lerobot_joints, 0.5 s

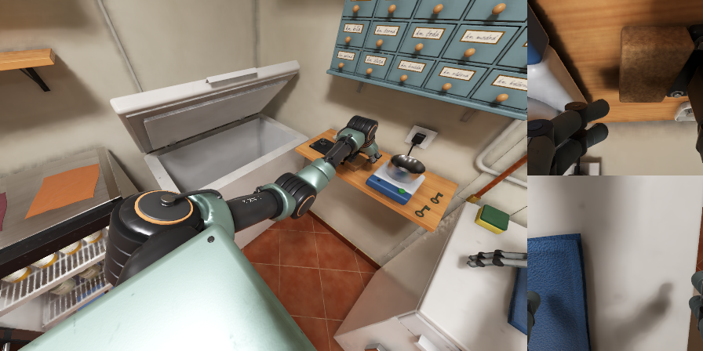R joints 57 0 59 0 -116 -90, 656 -238 923, 0 0 -100, 0 100 0, 126, tips 0 -75 146, 12 74 147, -12 74 147. L joints 58 1 53 5 -70 -100, 821 229 961, 66 -7 -75, 15 99 4, 77, tips 0 81 143, 12 -13 147, -12 -13 147. Torso joints 647. Camera 108 62 1413, 47 55 -69, 76 -65 0
{"right_j1.pos": 57.3, "right_j2.pos": 0.0, "right_j3.pos": 58.7, "right_j4.pos": -0.1, "right_j5.pos": -115.9, "right_j6.pos": -90.0, "right_grip.pos": 100, "right_thumb_x.pos": 0.0, "right_thumb_y.pos": -74.9, "right_thumb_z.pos": 145.6, "right_index_x.pos": 11.5, "right_index_y.pos": 73.6, "right_index_z.pos": 146.7, "right_middle_x.pos": -11.5, "right_middle_y.pos": 73.6, "right_middle_z.pos": 146.7, "left_j1.pos": 58.2, "left_j2.pos": 0.9, "left_j3.pos": 52.9, "left_j4.pos": 5.2, "left_j5.pos": -69.5, "left_j6.pos": -100.1, "left_grip.pos": 61, "left_thumb_x.pos": 0.0, "left_thumb_y.pos": 80.9, "left_thumb_z.pos": 143.0, "left_index_x.pos": 11.5, "left_index_y.pos": -13.3, "left_index_z.pos": 146.9, "left_middle_x.pos": -11.5, "left_middle_y.pos": -13.3, "left_middle_z.pos": 146.9, "t1.pos": 646.7}

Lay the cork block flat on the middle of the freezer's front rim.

{"right_j1.pos": 57.9, "right_j2.pos": -0.1, "right_j3.pos": 57.1, "right_j4.pos": -0.2, "right_j5.pos": -115.0, "right_j6.pos": -90.0, "right_grip.pos": 100, "right_thumb_x.pos": 0.0, "right_thumb_y.pos": -74.9, "right_thumb_z.pos": 145.6, "right_index_x.pos": 11.5, "right_index_y.pos": 73.6, "right_index_z.pos": 146.8, "right_middle_x.pos": -11.5, "right_middle_y.pos": 73.6, "right_middle_z.pos": 146.8, "left_j1.pos": 66.7, "left_j2.pos": 1.2, "left_j3.pos": 28.0, "left_j4.pos": 6.7, "left_j5.pos": -54.3, "left_j6.pos": -101.9, "left_grip.pos": 55, "left_thumb_x.pos": 0.0, "left_thumb_y.pos": 69.8, "left_thumb_z.pos": 148.6, "left_index_x.pos": 11.5, "left_index_y.pos": -13.0, "left_index_z.pos": 146.2, "left_middle_x.pos": -11.5, "left_middle_y.pos": -13.0, "left_middle_z.pos": 146.2, "t1.pos": 645.9}
